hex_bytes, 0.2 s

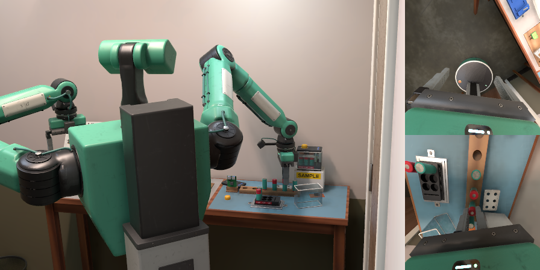R 281 749 1914, 0 100 -1, 1 1 100, 16. L -454 527 1672, 0 100 0, 91 0 41, 110. Camera 806, -1 28 96, 100 5 0

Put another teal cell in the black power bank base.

8247DD7167FD7F980EFFF800800800800800800000
